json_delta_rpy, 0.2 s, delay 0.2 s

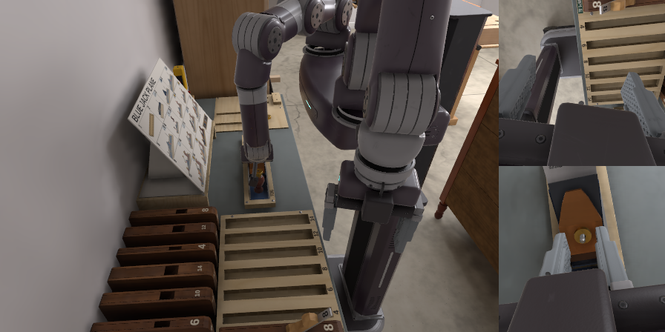R 277 -89 79, 0 -71 -71, -100 -1 1, 30. L 131 444 322, 0 -1 -100, 96 -28 0, 94. Base. Camera 296 759 716, 1 -79 -62, -100 3 -5

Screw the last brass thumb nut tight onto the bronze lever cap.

{"right": {"position": {"x": 9.7, "y": -17.3, "z": 26.8}, "rotation": {"roll": 0.6, "pitch": 0.2, "yaw": 0.8}}}
